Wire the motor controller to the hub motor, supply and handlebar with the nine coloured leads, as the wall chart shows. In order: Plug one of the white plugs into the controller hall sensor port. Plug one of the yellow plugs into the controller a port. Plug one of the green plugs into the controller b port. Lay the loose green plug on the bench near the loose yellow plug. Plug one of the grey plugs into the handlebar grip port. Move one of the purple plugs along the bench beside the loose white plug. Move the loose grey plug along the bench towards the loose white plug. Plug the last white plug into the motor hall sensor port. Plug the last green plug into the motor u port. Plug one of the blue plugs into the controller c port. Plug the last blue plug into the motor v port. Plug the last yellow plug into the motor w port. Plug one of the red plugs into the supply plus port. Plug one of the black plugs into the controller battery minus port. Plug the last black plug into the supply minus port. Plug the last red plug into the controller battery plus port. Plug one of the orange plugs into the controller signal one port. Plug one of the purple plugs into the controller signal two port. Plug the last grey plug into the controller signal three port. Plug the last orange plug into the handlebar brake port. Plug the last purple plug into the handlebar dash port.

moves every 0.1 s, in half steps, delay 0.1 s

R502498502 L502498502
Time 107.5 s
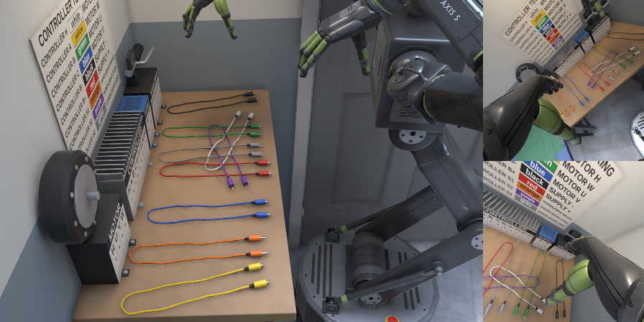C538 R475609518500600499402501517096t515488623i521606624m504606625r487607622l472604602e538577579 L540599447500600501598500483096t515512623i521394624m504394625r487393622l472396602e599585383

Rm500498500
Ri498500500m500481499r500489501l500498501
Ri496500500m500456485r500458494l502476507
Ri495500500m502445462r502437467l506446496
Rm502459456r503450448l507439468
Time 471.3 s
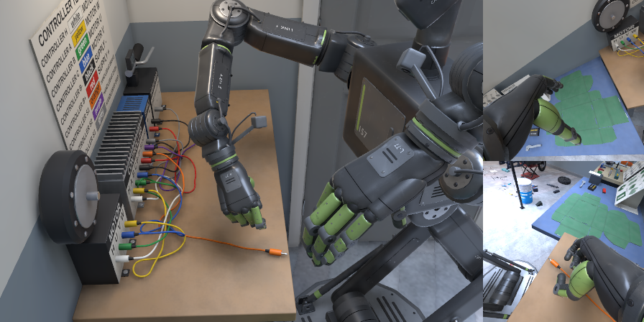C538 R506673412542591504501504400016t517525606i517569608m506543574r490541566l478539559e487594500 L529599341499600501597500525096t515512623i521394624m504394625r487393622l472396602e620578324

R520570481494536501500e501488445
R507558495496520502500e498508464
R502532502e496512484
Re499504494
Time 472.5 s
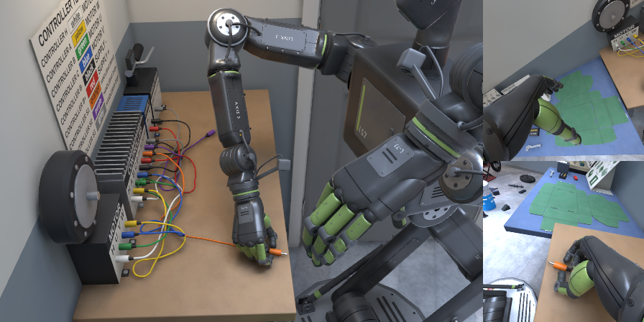C538 R509692407541590490478500402008t518530606i518563608m506543574r490541566l478539559e486599492 L529599341499600501597500525096t515512623i521394624m504394625r487393622l472396602e620578324

Rt500503500i501495500
Rt500504500i501495500
Rt500502500i500497500
Rt500503498i500496497m500501499l501500499
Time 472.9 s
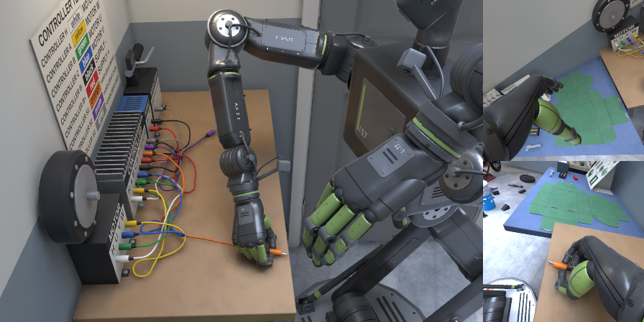C538 R509692407541591490478500402003t518532607i519558608m506543574r490541566l478539559e486599491 L529599341499600501597500525096t515512623i521394624m504394625r487393622l472396602e620578324

R502500504t500507496i501492495m501500497r500500497l501500497
Rt501509495i502491494
R500494504t501505497i501494497m500500497r500500497
R499476510t501506497i501493496m500500497r500500497l500500498
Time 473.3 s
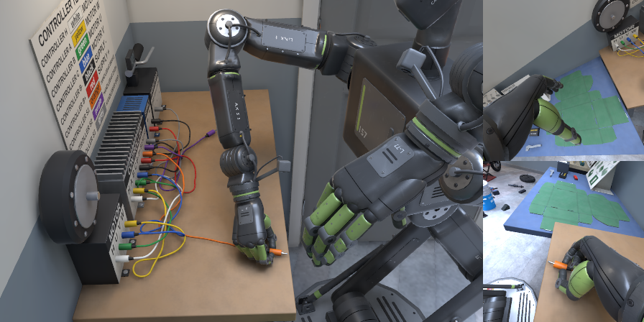C538 R509692407541591490478500402001t518534605i519557607m507543571r490541563l479539557e486599492 L529599341499600501597500525096t515512623i521394624m504394625r487393622l472396602e620578324

R496456521502496500500t501507497m500500497l501500498
R492446549504482500500m500500497r500500497l501501498
R486446580504466500500t501508496i502491495m500500497r500500497l500501498
R480460605506452499500t501510495i502489494m500500497l500500498
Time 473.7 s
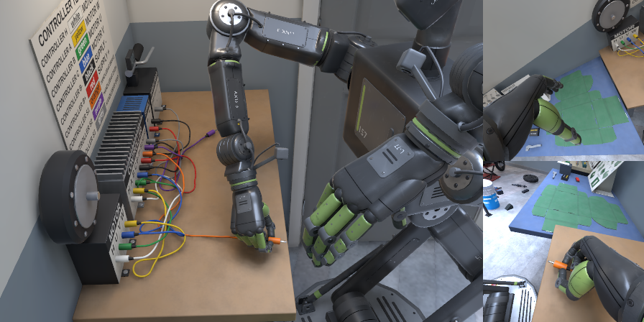C538 R508684415542591496487502401001t518534606i518557607m507543567r490541560l479540554e488594504 L529599341499600501597500525096t515512623i521394624m504394625r487393622l472396602e620578324

R478474616510442499500t501512493i503487492m500500497r500501497l500500498
R472480616512436501500t501514492i503486491m500501498l500501498
R469480611512432503500t502516491i504484490m500501498
R467482607512430503500t502518489i504483488r499501499
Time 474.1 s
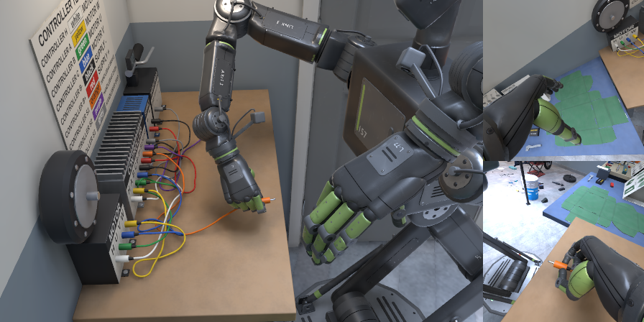C538 R502678440538591519529508405001t518535605i519557607m507544564r491541557l479541552e490597517 L529599341499600501597500525096t515512623i521394624m504394625r487393622l472396602e620578324

R464484599513430505500m500501499l500501499
R459484594511430507500t502520489i504481488r499501499e500498498
R456484588511430507500r500501499e498510502
R454486584511430509500e498508502
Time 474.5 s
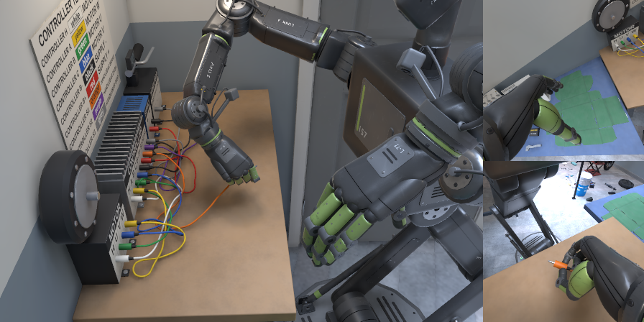C538 R493675461518589541571517432001t518535606i519557607m507545563r490542556l478542551e491598519 L529599341499600501597500525096t515512623i521394624m504394625r487393622l472396602e620578324

R452486582509430509500e502494502
R451486580507430511500
R453486578505432511500
R453486578503430512500
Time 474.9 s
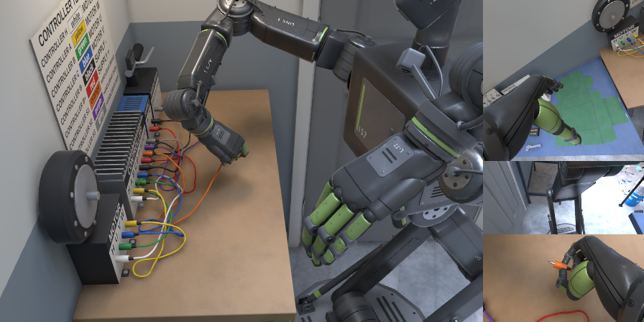C538 R482672479488587547593526476001t517535606i519557608m507545563r490543556l478542551e492596521 L529599341499600501597500525096t515512623i521394624m504394625r487393622l472396602e620578324

R451486578501430512500
R449486581501430512500
R449486581499432512500e537490560
R447488581497432512500e547494569
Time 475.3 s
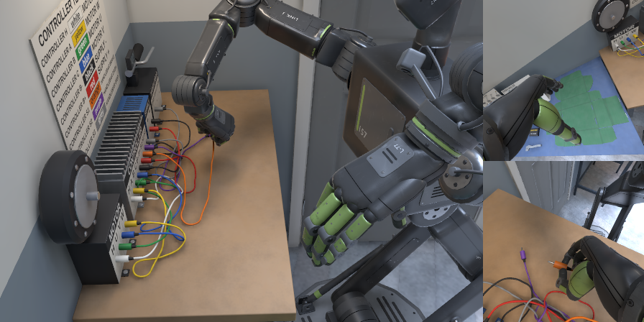C538 R470669495459585534591534524001t517535606i519557608m507545563r490543556l478542551e499594533 L529599341499600501597500525096t515512623i521394624m504394625r487393622l472396602e620578324

R445488581495430511500e554518582
R448490585495430511500e568544599
R451494595493430511500e585562603
R456500602491430509500e603580602
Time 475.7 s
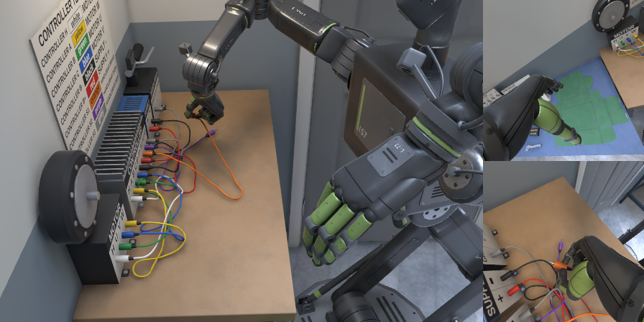C538 R458667512442582505565543563001t517535606i519557608m507545563r490543556l478542551e513601553 L529599341499600501597500525096t515512623i521394624m504394625r487393622l472396602e620578324

R461506611491432509500e613586589
R470516622493434509500
R475526624493436507500
R463538609493442505500
